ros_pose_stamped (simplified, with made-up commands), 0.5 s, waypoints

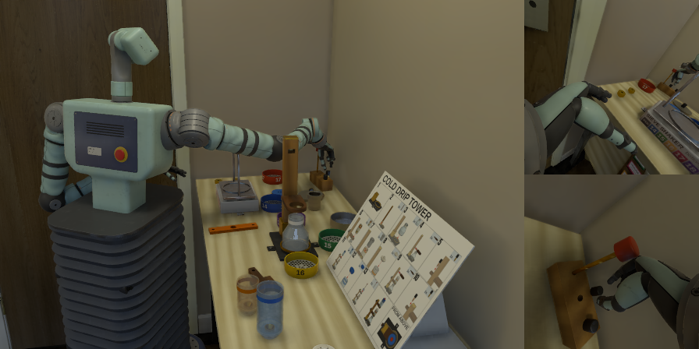R 639 -539 881, -8 -18 -98, 92 -40 0, 16, tips 13 20 104, 13 60 105, 5 36 62. L 334 -22 876, 8 -92 -39, -99 -13 11, 81, tips 13 10 103, 18 -89 104, 3 -90 105. Base. Camera -1294 -962 1570, 88 32 -35, 34 -94 0
right_pose: {position: {x: 0.6393, y: -0.5387, z: 0.8810}, orientation: {x: 0.831, y: 0.546, z: -0.086, w: 0.054}}
right_gripper: {position: 0.0159}
right_thumb: {thumb_x: 0.0128, thumb_y: 0.0195, thumb_z: 0.1043}
right_index: {index_x: 0.0131, index_y: 0.0596, index_z: 0.1052}
right_middle: {middle_x: 0.0052, middle_y: 0.0364, middle_z: 0.0620}
left_pose: {position: {x: 0.3342, y: -0.0221, z: 0.8761}, orientation: {x: 0.646, y: -0.526, z: 0.385, w: 0.397}}
left_gripper: {position: 0.0806}
left_thumb: {thumb_x: 0.0127, thumb_y: 0.0103, thumb_z: 0.1033}
left_index: {index_x: 0.0178, index_y: -0.0890, index_z: 0.1043}
left_middle: {middle_x: 0.0034, middle_y: -0.0895, middle_z: 0.1052}
base: {forward: 0.0000, left: 0.0000, turn_left: 0.000}

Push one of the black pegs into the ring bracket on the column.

right_pose: {position: {x: 0.6397, y: -0.5382, z: 0.8588}, orientation: {x: 0.831, y: 0.547, z: -0.086, w: 0.055}}
right_gripper: {position: 0.0173}
right_thumb: {thumb_x: 0.0128, thumb_y: 0.0185, thumb_z: 0.1043}
right_index: {index_x: 0.0131, index_y: 0.0606, index_z: 0.1052}
right_middle: {middle_x: 0.0052, middle_y: 0.0365, middle_z: 0.0619}
left_pose: {position: {x: 0.3342, y: -0.0220, z: 0.8762}, orientation: {x: 0.646, y: -0.526, z: 0.385, w: 0.397}}
base: {forward: 0.0002, left: 0.0000, turn_left: 0.001}
